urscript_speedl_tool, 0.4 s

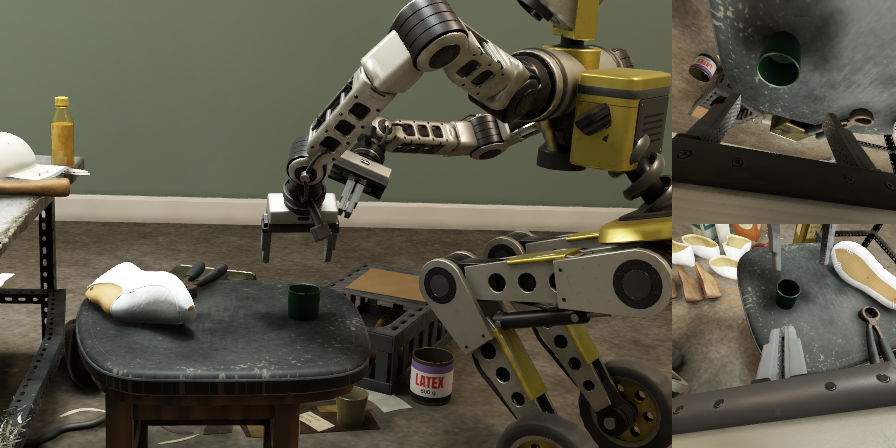R 39 418 1739, -27 56 -78, -94 -34 8, 4. L -43 458 1562, -7 87 49, -99 2 -16, 95. Camera 932, 1 25 97, 100 -5 0

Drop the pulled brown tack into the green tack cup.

speedl(in_tool([-0.034, 0.010, 0.071, -0.22, 0.19, 0.54]), a=5) # right
rq_move(255) # right
speedl(in_tool([-0.007, -0.032, 0.007, 0.01, 0.00, 0.11]), a=5) # left
rq_move(35) # left
